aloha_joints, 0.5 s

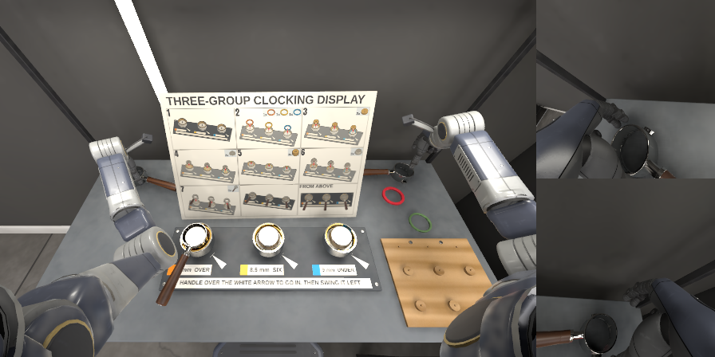R joints 57 64 -70 59 39 -60 33, 619 -487 102, 0 0 -100, 86 -52 0, 83, tips 15 -2 125, 24 96 126, 6 96 126, -10 40 66, -21 39 60. L joints 15 41 20 56 -22 -59 15, 605 477 25, 0 0 -100, -72 -70 0, 83, tips 15 2 124, 24 -96 126, 6 -95 126, -10 -40 66, -22 -39 60. Torso joints 663. Base. Head 0 53. Camera 109 -1 657, 60 0 -80, 0 -100 0
[0.258, 0.719, 0.353, 0.977, -0.382, -1.031, 0.256, 0.86, 0.015, 0.002, 0.124, 0.024, -0.096, 0.126, 0.006, -0.095, 0.126, -0.010, -0.040, 0.066, -0.022, -0.039, 0.060, 0.987, 1.122, -1.224, 1.031, 0.674, -1.050, 0.581, 0.87, 0.015, -0.002, 0.125, 0.024, 0.096, 0.126, 0.006, 0.096, 0.126, -0.010, 0.040, 0.066, -0.021, 0.039, 0.060, 0.663, 0.000, 0.000, 0.000, 0.000, 0.925]

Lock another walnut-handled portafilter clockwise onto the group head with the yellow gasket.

[0.260, 0.717, 0.353, 0.972, -0.382, -1.023, 0.257, 0.75, 0.015, -0.004, 0.124, 0.024, -0.092, 0.126, 0.006, -0.090, 0.126, -0.010, -0.040, 0.066, -0.022, -0.039, 0.060, 0.987, 1.122, -1.224, 1.031, 0.674, -1.050, 0.581, 0.87, 0.015, -0.002, 0.125, 0.024, 0.096, 0.126, 0.006, 0.096, 0.126, -0.010, 0.041, 0.065, -0.021, 0.039, 0.060, 0.663, 0.000, 0.000, 0.000, 0.000, 0.925]
